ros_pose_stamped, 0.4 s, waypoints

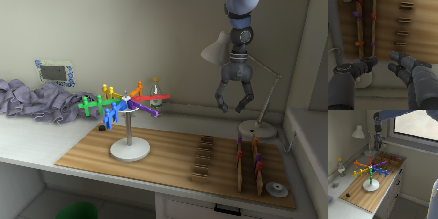R 797 -654 196, -2 1 -100, 0 100 1, 23, tips 0 -24 176, 15 23 178, -15 22 178. Base. Camera -56 -614 558, 88 24 -41, 25 -97 -1
pose: {position: {x: 0.7975, y: -0.6544, z: 0.1956}, orientation: {x: -0.001, y: -1.000, z: -0.007, w: 0.009}}
gripper: {position: 0.0234}
thumb: {thumb_x: 0.0000, thumb_y: -0.0235, thumb_z: 0.1762}
index: {index_x: 0.0152, index_y: 0.0227, index_z: 0.1779}
middle: {middle_x: -0.0152, middle_y: 0.0222, middle_z: 0.1782}
base: {forward: 0.0000, left: 0.0000, turn_left: 0.000}

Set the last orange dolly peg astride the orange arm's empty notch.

pose: {position: {x: 0.7858, y: -0.7585, z: 0.1151}, orientation: {x: -0.005, y: -1.000, z: 0.002, w: 0.002}}
gripper: {position: 0.0243}
index: {index_x: 0.0152, index_y: 0.0228, index_z: 0.1778}
middle: {middle_x: -0.0152, middle_y: 0.0225, middle_z: 0.1783}
